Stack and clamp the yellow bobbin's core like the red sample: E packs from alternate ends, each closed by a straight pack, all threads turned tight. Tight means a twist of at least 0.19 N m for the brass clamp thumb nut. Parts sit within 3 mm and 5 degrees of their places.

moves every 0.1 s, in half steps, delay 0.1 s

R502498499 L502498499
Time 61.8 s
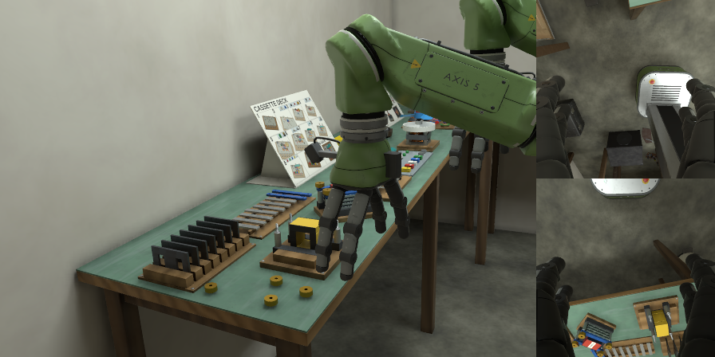C516 R589557459500600500433500426126t518426647i518574647m482574647r482426647e660522446 L525570400500600500567500574126t518574647i518426647m482426647r482574647e595529375

R506502508500490500500 L505500507500528500500
R511506526500474500500 L509500520500570500500
R515510539500466500500 L511500530500594500500e499504507
R516512547500464500500e506510508 L513502534500602500500e501498506
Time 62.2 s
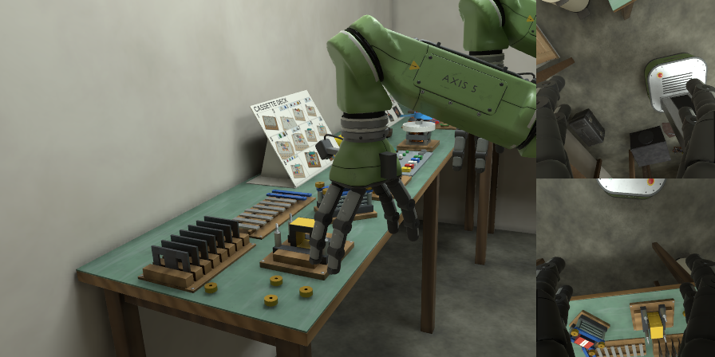C516 R590558462500600500443500418126t518426647i518574647m482574647r482426647e661522446 L526570402500600500588500547126t518574647i518426647m482426647r482574647e595530376

R518514551500462500500e502514510 L514502531500604500500e501496506
R516512552501462502500e502512510 L513502529500602500500e501498506
R516512552501464502500e503506512 L511502526502602499500e500502504
R516512552502464499500e500502511 L510502522502602499500e498502505
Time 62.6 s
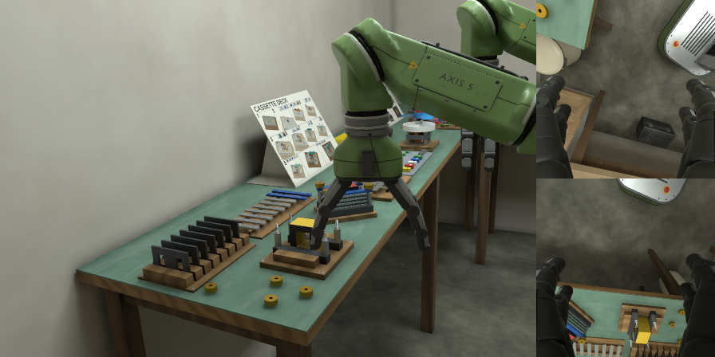C516 R593561474500600500468499405126t518426647i518574647m482574647r482426647e662524448 L528571409500600500596500471126t518574647i518426647m482426647r482574647e595529377

R515512550502462499500 L509500520500604500500e498502505
R515512550500462500500 L507502516500604500500e498500505
R514514553500464500500 L505504515500602500500e496502506
R513512553503464501500 L502502514500602500500e494502507
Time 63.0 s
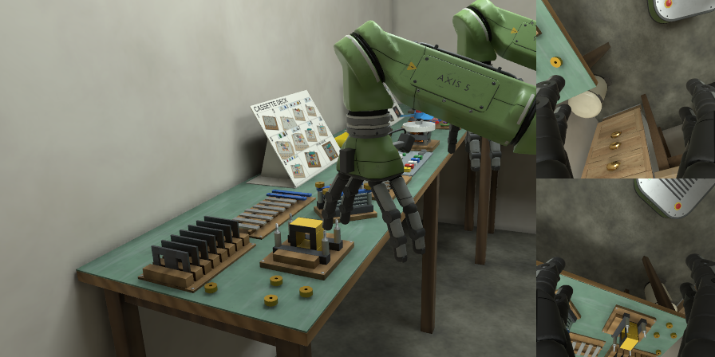C516 R596564485500600499496499400126t518426647i518574647m482574647r482426647e662524451 L530571414500600500547500412126t518574647i518426647m482426647r482574647e595530378

R514512551503464501500e499500507 L499502513502602499500e491506508
R514512551500464500500 L496502515502604499500e489504509
R514512551500464500500 L493502514500604500500e487502510
R512512552501462502500e498496510 L491502515500602500500e485504511
